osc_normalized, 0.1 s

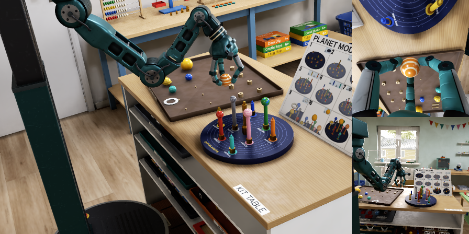R 533 -173 132, -1 1 -100, -78 62 1, 40, tips 0 -28 152, 24 14 151, -24 14 151. Base. Camera -9 -1518 755, 22 86 -46, 94 -31 -12

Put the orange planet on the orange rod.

[0.013, -0.140, 0.028, 0.006, -0.005, -0.040, 0.67, 0.000, 0.000, 0.000, 0.006, -0.006, 0.001, 0.000, 0.000, 0.000, 0.000, 0.000, 0.000]
